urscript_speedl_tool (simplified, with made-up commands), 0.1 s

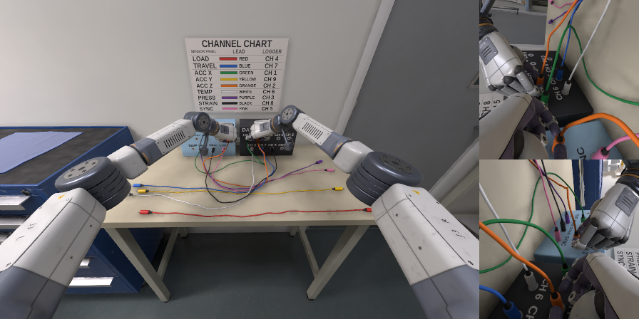R 82 342 683, -3 71 70, -100 0 -5, 9, tips 18 30 106, 18 65 108, 7 43 74, -10 40 66, -21 39 60. L -53 344 670, -5 69 72, -100 0 -7, 2, tips 17 -34 106, 18 -58 108, 7 -43 66, -9 -40 59, -21 -39 54. Base. Head 0 34. Camera 439, 0 55 83, 100 0 0

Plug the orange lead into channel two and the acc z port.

right: speedl(in_tool([0.000, 0.000, 0.000, 0.00, 0.00, 0.00]), a=5)
right: rq_move(229)
right: set_thumb([0.000, 0.000, 0.000])
right: set_index([0.000, 0.000, 0.000])
right: set_middle([0.000, 0.000, 0.000])
right: set_ring([0.000, 0.000, 0.000])
right: set_little([0.000, 0.000, 0.000])
left: speedl(in_tool([-0.005, -0.002, 0.002, 0.00, 0.00, 0.00]), a=5)
left: rq_move(255)
left: set_thumb([0.006, -0.018, -0.012])
left: set_index([0.008, 0.020, -0.016])
left: set_middle([0.000, 0.000, 0.000])
left: set_ring([0.000, 0.000, 0.000])
left: set_little([-0.004, -0.011, -0.011])
set_base([0.000, 0.000, 0.00])
set_head([0.00, 0.00])
